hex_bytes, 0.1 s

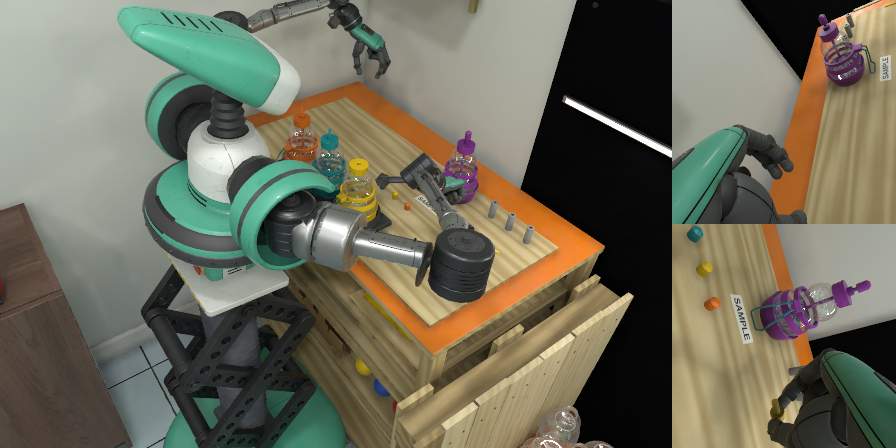R 284 882 1030, 36 92 -15, 38 0 92, 3, tips 15 35 124, 16 62 125, 6 44 66, -10 41 59, -22 41 53. L 110 753 1521, 0 100 0, -97 0 26, 40, tips 15 -19 124, 23 -74 125, 6 -74 125, -10 -40 66, -21 -39 59. Base. Camera 1848, 1 66 75, 100 -2 0

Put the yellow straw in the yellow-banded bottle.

7EA7FA7817F68CB7EBFFF800800800800800800800800800800800800800800800800800800800800800954800800800800800800800800800800800800800800800800800800
